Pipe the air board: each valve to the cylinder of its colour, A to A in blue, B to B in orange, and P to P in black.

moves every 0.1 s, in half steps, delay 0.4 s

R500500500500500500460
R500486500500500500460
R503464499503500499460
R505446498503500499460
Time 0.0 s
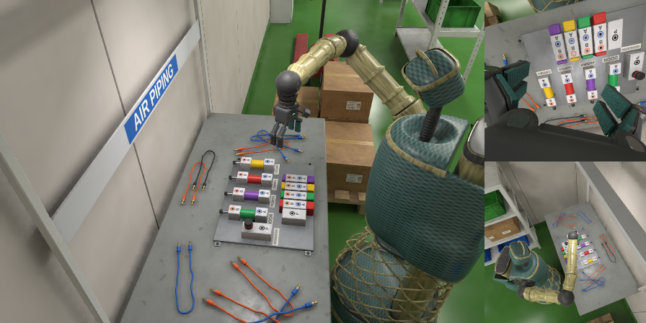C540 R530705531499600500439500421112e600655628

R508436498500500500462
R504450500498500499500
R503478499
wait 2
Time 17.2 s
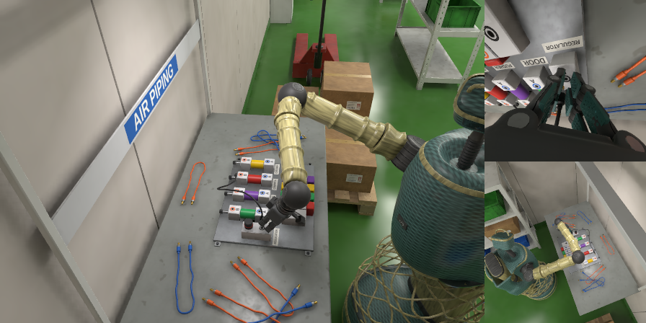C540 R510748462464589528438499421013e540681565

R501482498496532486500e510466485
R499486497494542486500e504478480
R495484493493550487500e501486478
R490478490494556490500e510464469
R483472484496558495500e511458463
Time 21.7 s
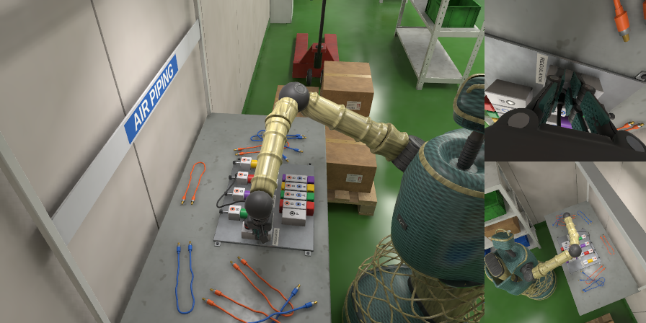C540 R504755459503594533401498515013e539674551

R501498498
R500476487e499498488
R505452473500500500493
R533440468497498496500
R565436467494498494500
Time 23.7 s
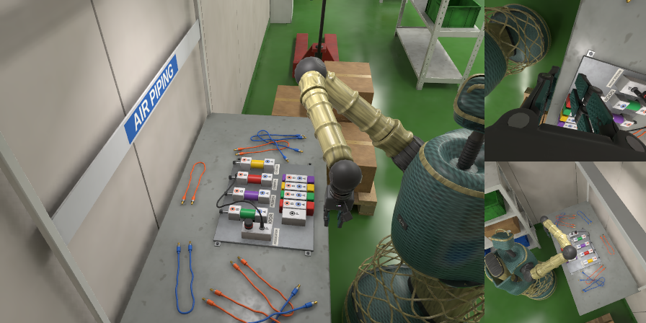C540 R563729449501599517401498516030e554653558

R422516554507504533500
R408528567508504536500e513502543
R403530576508504536500e512508549
R404530583510504532500e512512554
R407526586509504530500e512518558
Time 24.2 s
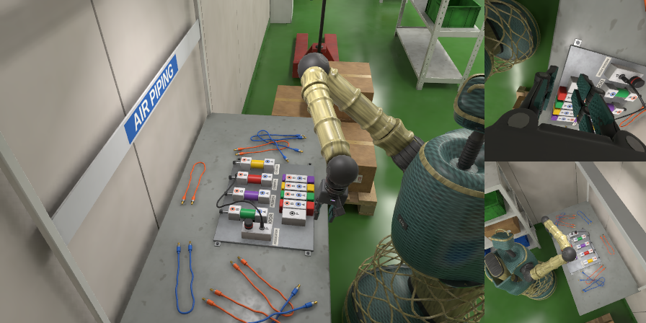C540 R554727456488597520403485517036e557651561

R409520590506504523500e514524568
R414518595504502518500e518530577
R416514598503500515500e521538584
R418512599501498512500
R418510599497498505500
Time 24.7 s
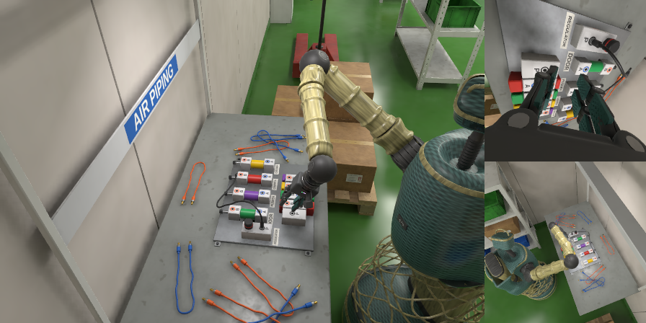C540 R526735481461587529413455519036e561655580

R416508598494496499500
R415506596489492494500
R417508592485488490500e536568587
R424514580481484485500e530572577
R435522563477484483500
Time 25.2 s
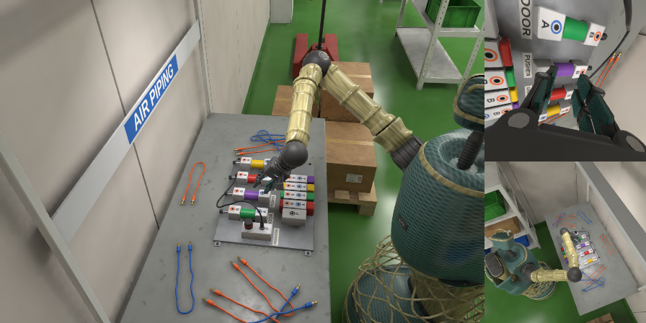C540 R505738505455585528416449518036e567664599

R454532536481488488500
R472536515488492493500
R487522502495496497500
hold
R501498498
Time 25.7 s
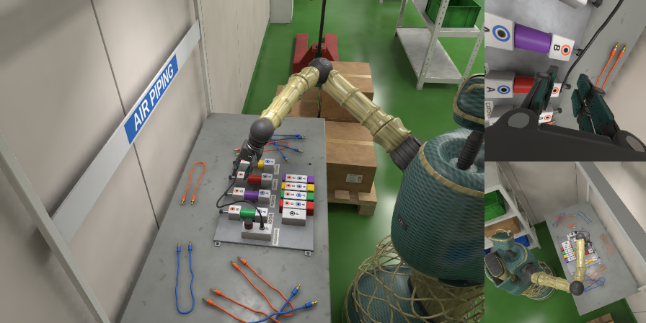C540 R485743527464593508408463515036e575682619

hold
R499502497500502500500
R496506495499508502500
R491514495497514501500
R488528498497512501500
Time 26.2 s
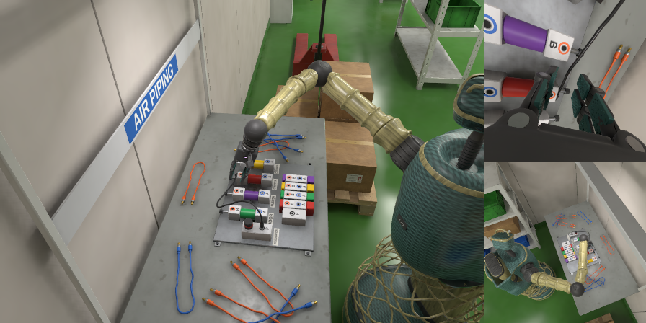C540 R482747528466594503407466514036e575686621

R487538500
R488536501
R491526500
R496516500
R498508499
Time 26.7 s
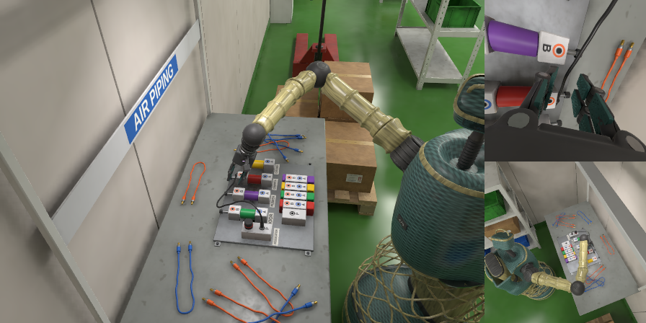C540 R480752528465594505409465522036e573686620

R498504499
hold
R501500498500500500464
hold
hold
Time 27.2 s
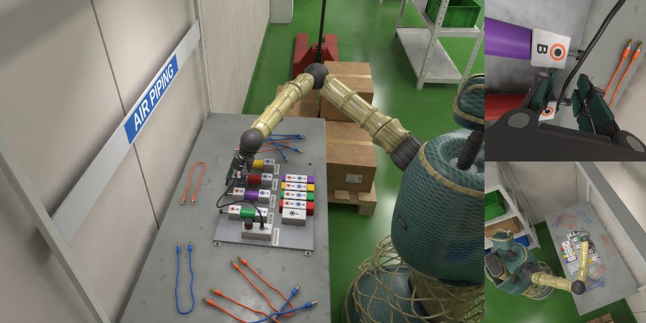C540 R478757528465594505409465522036e571688619

hold
hold
hold
R496492495
R485484490
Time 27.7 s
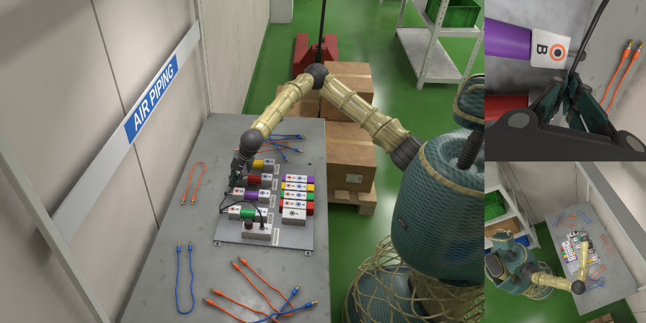C540 R478757528465594505409465522005e571688619

R474484481
R465492472
R460502470
R456502472
R456500472
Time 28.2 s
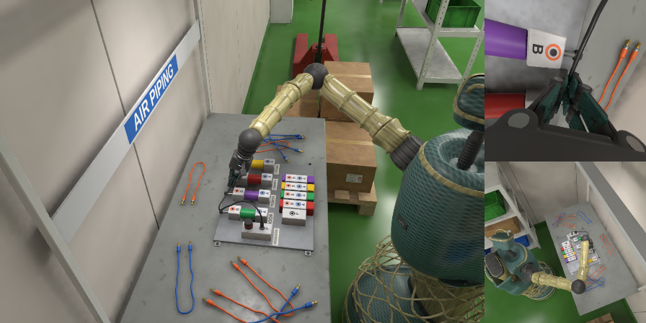C540 R476756527466594505409466522005e570687618

R455502469
R452504470e465504459
R452508470e465508459
R456512472
R462512473
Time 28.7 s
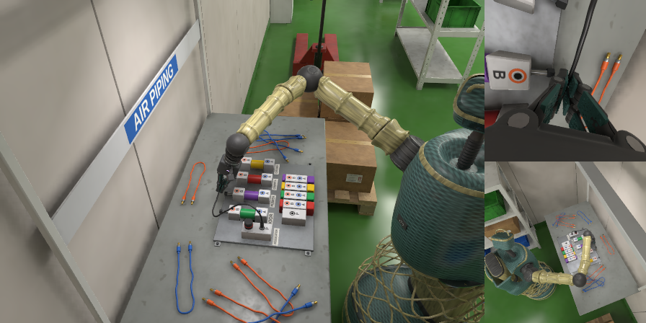C540 R464756519466594505409466522005e562685608

R467510478
R472512481
R480512487502500501531
hold
hold
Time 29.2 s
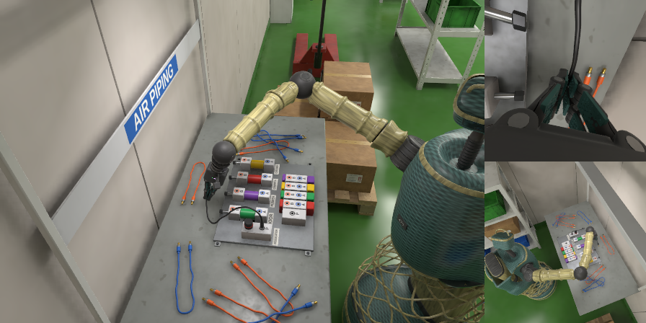C540 R452758512466594505409465522005e553686597

hold
hold
hold
R505488498
R511472497
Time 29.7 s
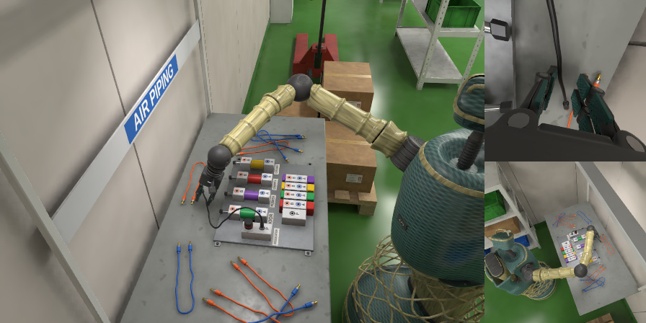C540 R448760510465594505409465522036e550686592

R518450496
R524428497
R523436499
R513468498
hold
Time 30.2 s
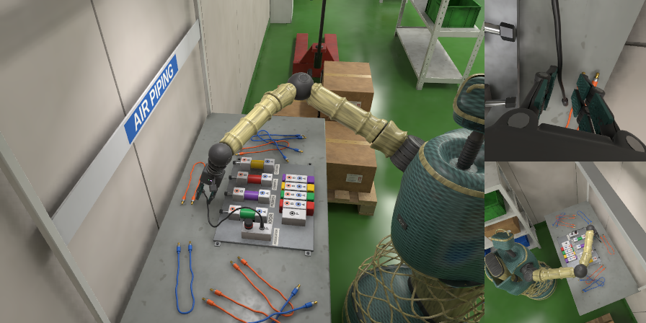C540 R450756509465594505409465522036e551685593

hold
hold
hold
hold
hold
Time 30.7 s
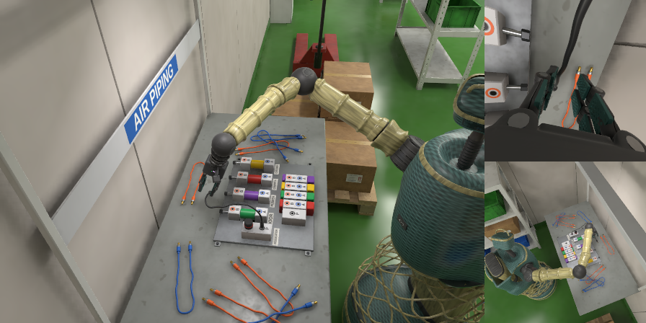C540 R453746509465594505409465522036e554680594

hold
hold
hold
hold
R501480498498510499494
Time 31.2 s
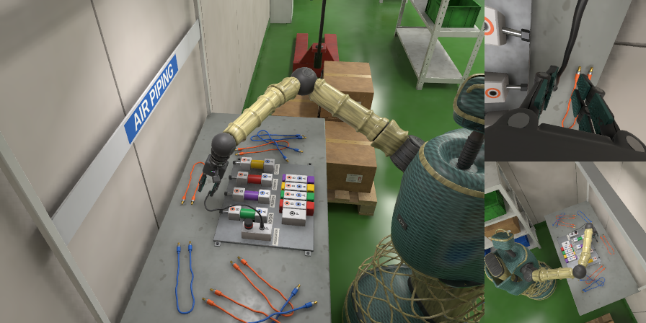C540 R453746509465594505409465522036e554680594

R501464498496520500500
R499462497495532502500
R496472498495542502500
R490480497496550500500
R488486496495556502500e486486463
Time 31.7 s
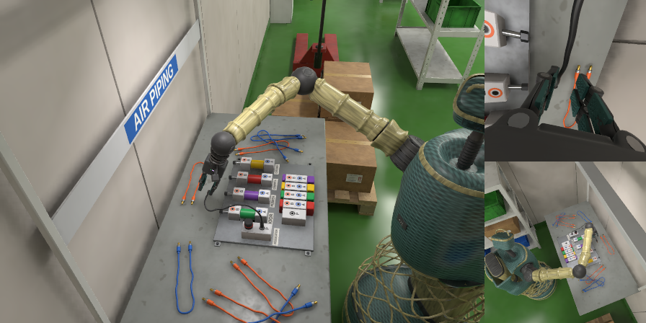C540 R453743509466594506410465527030e554679594

R488492498496558503500e485492465
R488498501496558503500
R486504504495560504500
R485508508497560505500
R485514512498558504500
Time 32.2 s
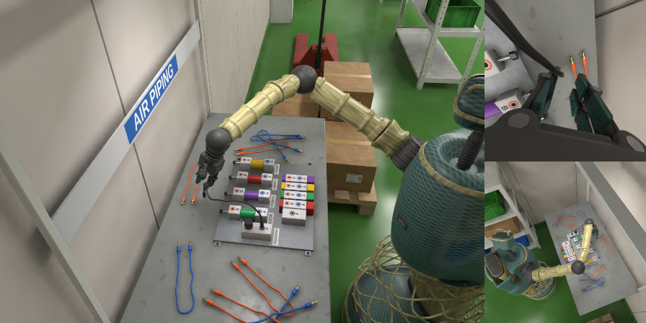C540 R451737508470594517436467569030e551674585

R485518515500558504500
R488520519500560504500
R489520521500560504500
R488518523502558505500
R490516524503558506500
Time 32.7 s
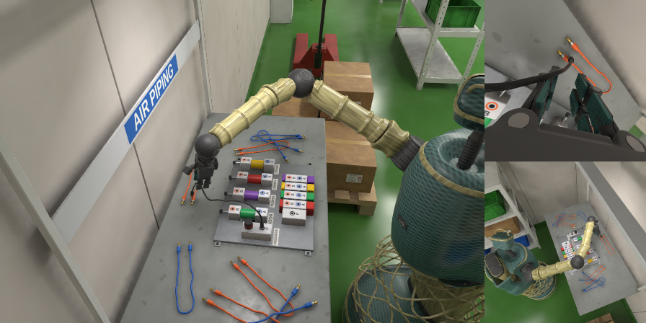C540 R447740511479594527480468593030e548673577

R494514524503558506500
R499512524504558505500
R502508526504558505500
R504506522506554506500
R507508517507544504500
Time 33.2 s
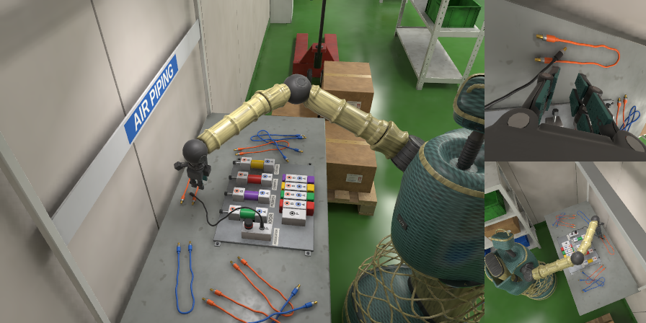C540 R444745518494593537540468586030e543675567

R510512512505536503500
R512528504502522501500
R512538499502510501500
R506526497
R502506496500502500500
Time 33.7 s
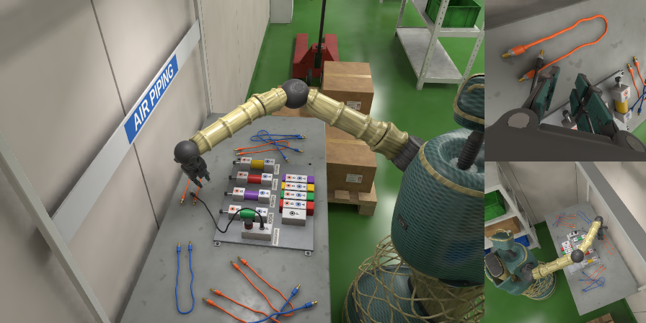C540 R445748523508591540573467559030e541677563

hold
hold
R500470496497500501500
R498438483493500501500
R496416452486500504500
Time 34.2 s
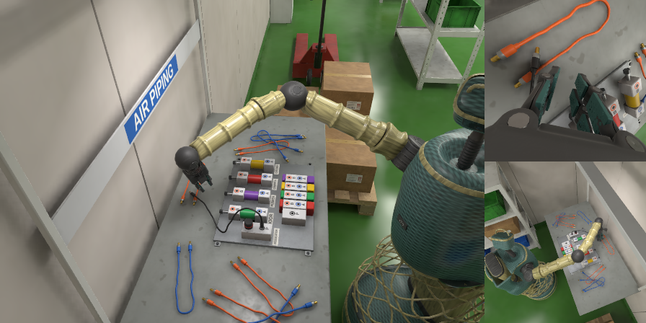C540 R446754523511591540578467553030e540679563

R489416422480502508500
R488422412477502506500
R490434425479502505500
R493462458486502504500
R499488486
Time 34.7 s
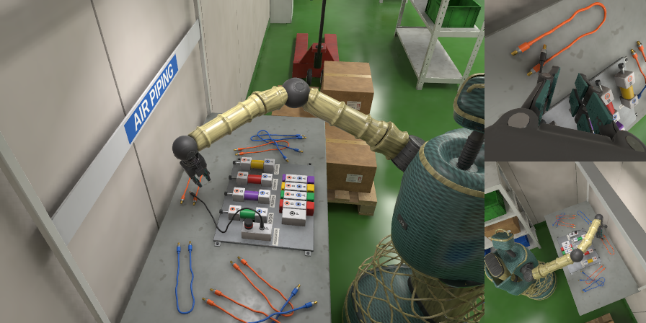C540 R445740516509594533579473555030e541675562

hold
hold
R500490500508492502500
R499480502517482507500
R500478500525472509500
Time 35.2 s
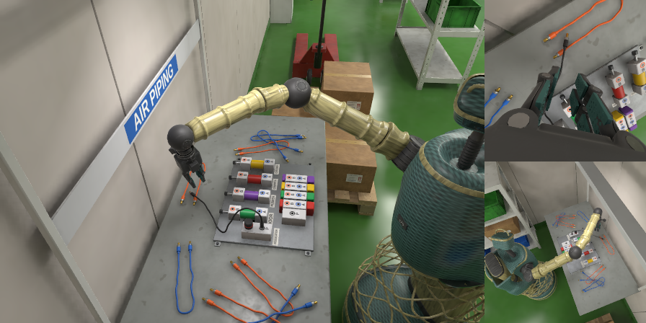C540 R443728503506598521581483556030e541672556

R501482503531466510500e510474485
R498484504535460512500
R498484504537456511500
R498482504538454509500
R498484504537452506500
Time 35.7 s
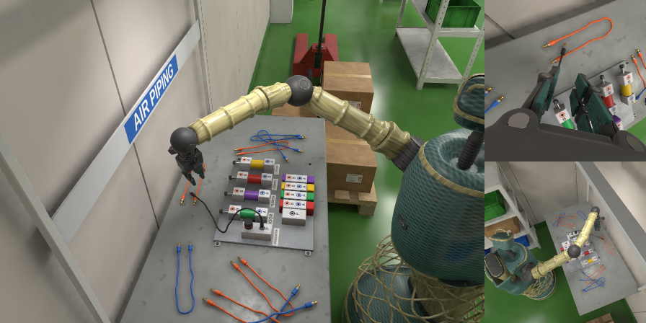C540 R443725504497594535572478566030e543668553

R497486505536452505500
R496486507536452505500
R497486510533450502500
R498488512533450497500
R495492522532450494500
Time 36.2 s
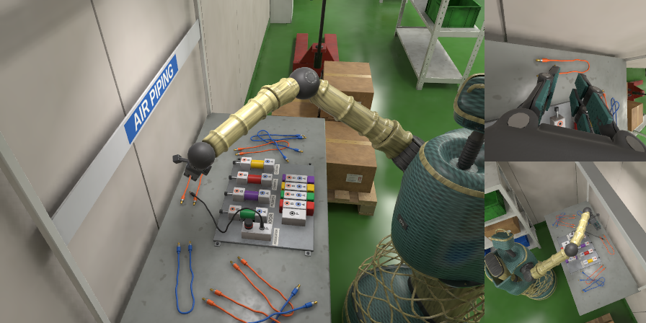C540 R442721505469575558542456579030e547660551

R493496526531450494500
R493500526528450490500
R493502521525450486500
R493504517525448482500
R496506512523448478500
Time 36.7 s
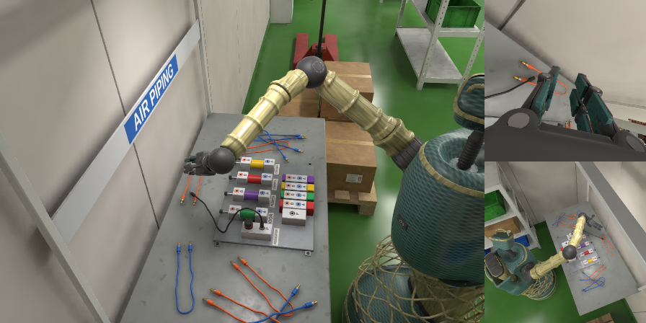C540 R441718509441557558503430572030e554652557

R497510510519450476500
R496512507519452474500
R495518504517452468500
R495522504514452465500
R496530507512454464500
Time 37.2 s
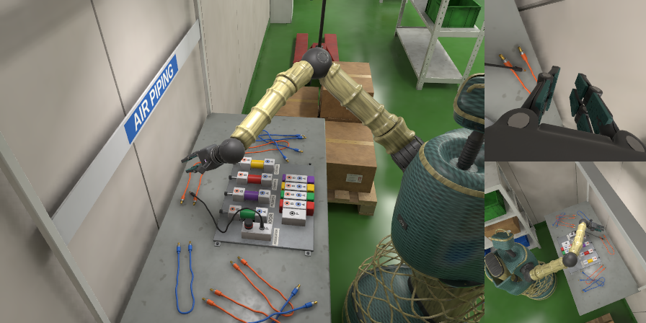C540 R439719514426557536457419541030e562651575

R494540506512456461500
R493550505510456460500
R493556505508456459500
R494562508507458456500
R494566508507458456500
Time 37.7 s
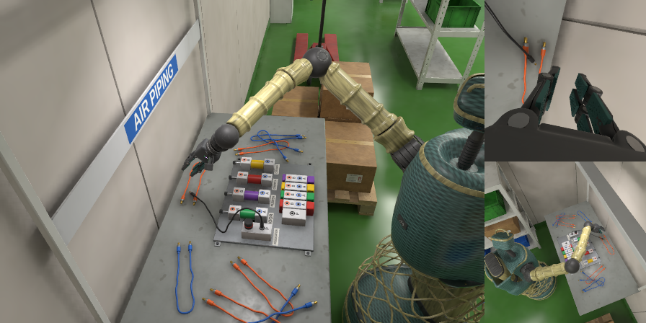C540 R438726516435575516425434507030e563655584

R495566504506458458500
R498562504505460457500
R501554503503464461500
R500548500502468467500
R502542501501476476500
